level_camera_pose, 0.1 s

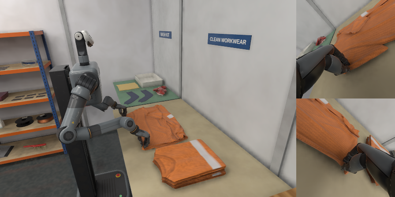R -77 761 1032, -4 100 -1, 96 4 28, 0, tips 17 38 125, 24 53 125, 6 51 127, -13 47 121. L -268 768 1489, 10 99 6, -82 11 -56, 0, tips 16 -38 125, 24 -53 125, 6 -51 126, -13 -47 121. Base. Camera 791, -2 38 92, 100 6 0
R481690508496600499596504528000t500500500i500500500m500500500r500500500 L433692622510599506418511444000t500500500i500500500m500500500r500500500 B500500500

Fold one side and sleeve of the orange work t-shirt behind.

R481688508495600498596506528000t502521492i499488495m500491496r499501500 L434689622510599505417511446000t502482493i499510496m500508496r499499500
